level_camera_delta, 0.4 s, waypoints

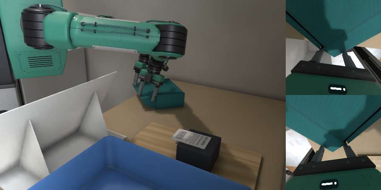R 20 439 1061, -25 97 -6, 83 18 -53, 65. L -23 438 1254, -26 97 -5, -49 -18 -85, 65. Base. Camera 511, 0 38 93, 100 0 0

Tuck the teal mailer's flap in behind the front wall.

R501500500501499498499 L500500499500500497499 B500500500
